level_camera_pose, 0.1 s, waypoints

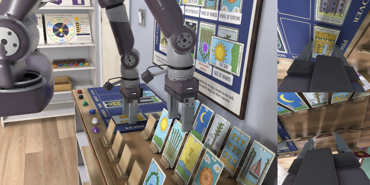R 118 331 705, 6 100 2, 33 0 -94, 73. L -26 450 987, -1 100 0, 32 0 -95, 70. Base. Camera 481, 1 34 94, 100 -2 0
R530583426506600502533500406073 L494613497499600500532500405070 B500500500

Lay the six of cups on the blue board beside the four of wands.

R530586426506600502532500405073 L494613497499600500533500405068
